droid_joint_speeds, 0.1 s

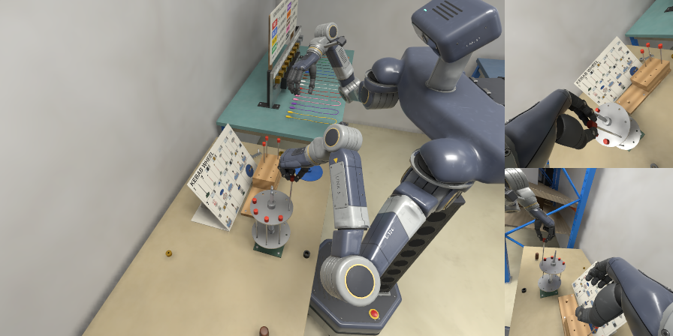R joints 85 67 -34 109 116 -102 -2, 332 -292 1233, 0 42 -91, 79 55 26, 50, tips 15 14 124, 21 80 125, 4 79 126, -12 80 122, -28 82 109. L joints 40 80 -59 127 69 -96 46, 387 77 1147, 3 -1 -100, -86 51 -3, 7, tips 15 -35 124, 24 -57 125, 6 -58 125, -10 -43 56, -22 -42 51. Torso joints 645. Base. Camera 460 648 1753, 6 -71 -71, -100 -5 -4

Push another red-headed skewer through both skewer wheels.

[0.00, 0.00, 0.00, 0.00, 0.00, 0.00, 0.00, 0.48, 0.000, 0.000, 0.000, 0.000, 0.000, 0.000, 0.000, 0.000, 0.000, 0.000, 0.000, 0.000, 0.000, 0.000, 0.000, 0.18, -0.41, -0.50, 0.16, -0.52, 0.24, -0.09, 1.00, 0.000, 0.000, 0.000, 0.000, 0.000, 0.000, 0.000, 0.000, 0.000, 0.000, 0.000, 0.000, 0.000, 0.000, 0.000, 0.000, 0.000, 0.000, 0.00]
